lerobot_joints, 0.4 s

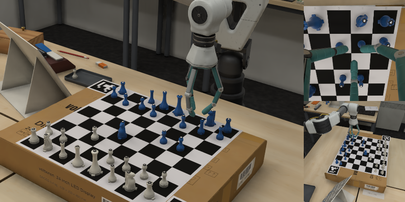R joints 112 14 -99 92 104 -84 28, 613 56 173, 1 0 -100, 66 75 1, 28, tips 0 -21 200, 18 10 199, -18 10 200. Torso joints 253. Base. Camera 1760 398 815, -82 -35 -46, -41 91 4
{"j1.pos": 112.5, "j2.pos": 13.9, "j3.pos": -99.4, "j4.pos": 92.0, "j5.pos": 104.0, "j6.pos": -83.9, "j7.pos": 27.6, "grip.pos": 16, "thumb_x.pos": 0.0, "thumb_y.pos": -21.0, "thumb_z.pos": 200.1, "index_x.pos": 17.9, "index_y.pos": 9.9, "index_z.pos": 199.2, "middle_x.pos": -17.9, "middle_y.pos": 9.9, "middle_z.pos": 199.8, "t1.pos": 252.9, "forward.pos": 0.0, "left.pos": 0.0, "turn_left.pos": 0.0}

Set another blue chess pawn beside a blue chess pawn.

{"j1.pos": 112.9, "j2.pos": 19.1, "j3.pos": -100.5, "j4.pos": 96.4, "j5.pos": 103.8, "j6.pos": -83.5, "j7.pos": 26.5, "grip.pos": 16, "thumb_x.pos": 0.0, "thumb_y.pos": -21.0, "thumb_z.pos": 200.0, "index_x.pos": 18.0, "index_y.pos": 9.9, "index_z.pos": 199.2, "middle_x.pos": -17.8, "middle_y.pos": 10.2, "middle_z.pos": 199.7, "t1.pos": 253.9, "forward.pos": 0.0, "left.pos": 0.0, "turn_left.pos": 0.0}
